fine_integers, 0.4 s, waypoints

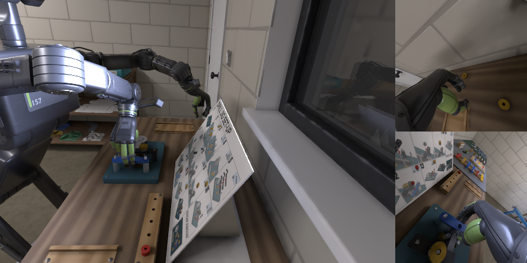R 400 -22 73, 0 -2 -100, 26 -96 2, 19, tips 15 30 124, 24 64 125, 6 64 125, -10 43 56, -22 42 51. L 564 338 123, 0 0 -100, -71 -71 0, 26, tips 15 -26 124, 24 -68 126, 7 -68 126, -10 -40 66, -21 -39 59. Base. Camera 730 -585 478, -17 89 -43, 98 21 6
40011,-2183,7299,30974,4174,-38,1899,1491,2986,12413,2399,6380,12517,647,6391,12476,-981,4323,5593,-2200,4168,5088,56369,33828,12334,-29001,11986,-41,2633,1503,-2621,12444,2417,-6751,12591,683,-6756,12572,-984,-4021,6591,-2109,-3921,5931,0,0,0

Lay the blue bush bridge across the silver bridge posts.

40006,-2177,7302,30977,4179,-43,2978,1487,2393,12434,2373,6917,12510,665,6929,12491,-989,4341,5573,-2141,4187,5152,56402,33801,12340,-28994,11982,-37,2651,1504,-2629,12445,2421,-6818,12594,680,-6807,12574,-990,-4015,6597,-2164,-3921,5933,-8,-15,1
